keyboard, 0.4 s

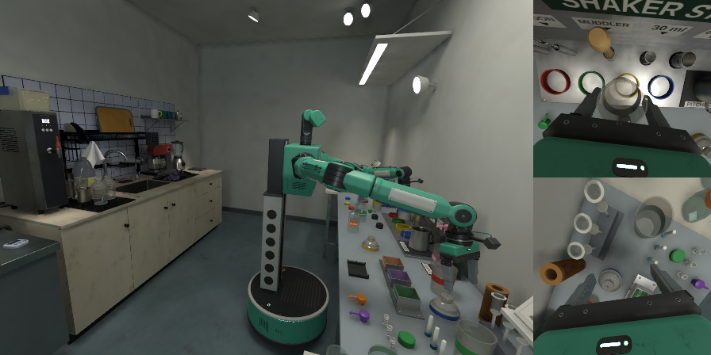R 607 434 641, 8 98 -20, -94 0 -34, 102. L 901 436 1434, 19 98 -7, -39 1 -92, 77. Base. Camera 605, 1 20 98, 100 -4 0

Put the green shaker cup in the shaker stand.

R> f1 s1 L> s1 x10 B 1 -99 0.1
